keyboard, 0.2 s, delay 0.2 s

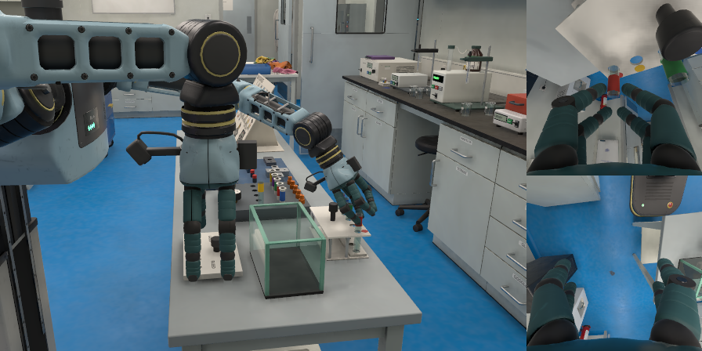R -60 262 532, 0 100 0, -6 0 100, 112, tips 19 -66 131, 19 66 131, -19 66 131, -19 -66 131. L 231 431 1024, 54 81 -23, 38 1 93, 19, tips 19 17 131, 19 -18 132, -19 -11 129, -19 12 129. Base. Camera 540, 0 32 95, 100 0 0

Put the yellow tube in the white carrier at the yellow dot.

L> r4 z6 middle 0 -2 0
